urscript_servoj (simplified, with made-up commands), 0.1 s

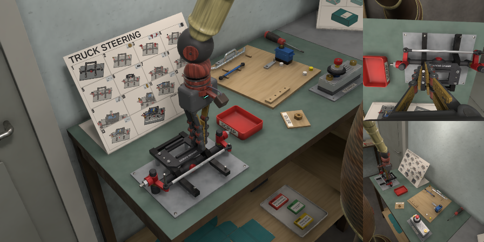R joints -39 26 42 88 0 25 30, 445 339 957, 0 0 -100, -16 99 0, 8. Torso joints 415. Base. Camera -200 773 1621, 68 -40 -61, -55 -83 -7
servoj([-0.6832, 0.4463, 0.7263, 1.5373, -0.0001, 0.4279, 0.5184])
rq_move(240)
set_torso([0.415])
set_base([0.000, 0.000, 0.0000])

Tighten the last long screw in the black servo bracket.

servoj([-0.6857, 0.4512, 0.7227, 1.5316, 0.0019, 0.4346, 0.8831])
rq_move(230)
set_base([0.000, 0.000, -0.0001])
